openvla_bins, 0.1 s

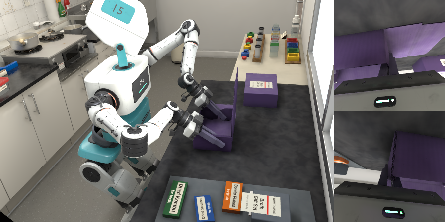R 229 135 1298, 84 53 8, 25 -51 82, 10. L 275 30 1510, 72 67 20, 24 -51 83, 3. Base. Camera 832, -8 -86 -51

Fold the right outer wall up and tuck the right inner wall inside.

129 132 130 128 128 128 16 128 128 128 128 128 128 7 128 128 128
